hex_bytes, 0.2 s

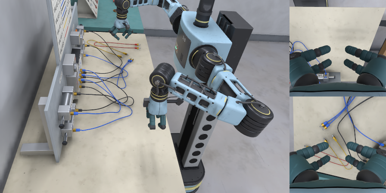R -74 689 1327, 0 100 0, -86 0 -51, 36, tips 19 -26 110, 19 26 110, -19 26 110, -19 -26 110. L 103 651 609, 0 100 0, 12 0 -99, 28, tips 19 22 109, 19 -22 109, -19 -22 109, -19 22 109. Base. Camera 842, 7 65 76, 99 -11 0

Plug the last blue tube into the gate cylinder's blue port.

8F077F8AC7FF7FCC0BAD0800800800800800800800800800800800800800800800800800800BF7800800800800800800800800800800800800800800800
